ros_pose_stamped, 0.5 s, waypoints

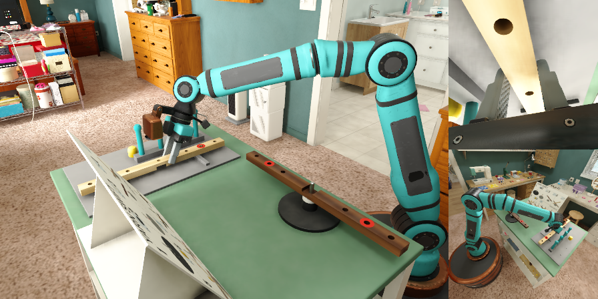R 574 -644 38, 41 -9 -91, 22 98 0, 31. Camera 1105 103 555, -63 -60 -48, -68 73 -3
pose: {position: {x: 0.5742, y: -0.6439, z: 0.0377}, orientation: {x: 0.106, y: 0.971, z: -0.023, w: 0.214}}
gripper: {position: 0.0315}

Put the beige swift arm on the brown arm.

pose: {position: {x: 0.5655, y: -0.6354, z: 0.0797}, orientation: {x: 0.106, y: 0.971, z: -0.023, w: 0.213}}
gripper: {position: 0.0000}
